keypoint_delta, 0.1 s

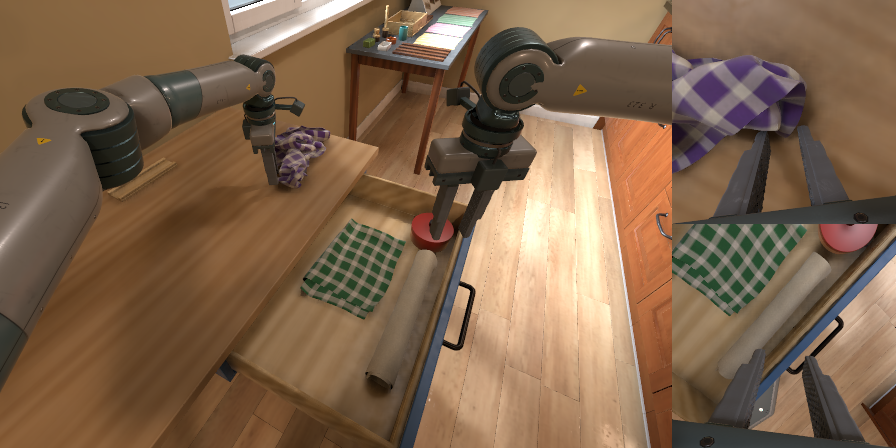R 195 389 361, 0 100 0, 99 0 10, 41. L -166 504 664, 0 100 7, 10 7 -99, 31. Base. Head -6 46. Camera 1377, 0 72 69, 100 0 0

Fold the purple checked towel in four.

R500500500 L501516501500500501500500501 B500500500 E500499
